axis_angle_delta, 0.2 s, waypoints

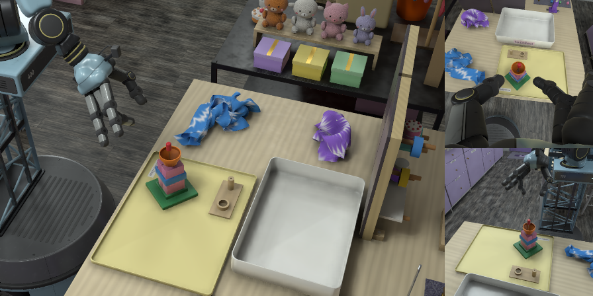R 555 -217 1063, 69 0 -72, 1 -100 0, 59, tips 0 -42 176, 30 125 157, 0 40 178, -30 123 159. Base. Camera 1040 -1297 2029, -17 71 -69, 97 25 2

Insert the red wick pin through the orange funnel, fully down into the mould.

position: -0.4 -0.1 0.6; rotation: 0.71 0.47 0.52 0.5; gripper: 6.0; thumb: 0.0 0.0 0.0; index: 0.0 0.0 0.0; middle: 0.0 0.0 0.0; ring: 0.0 0.3 -0.2
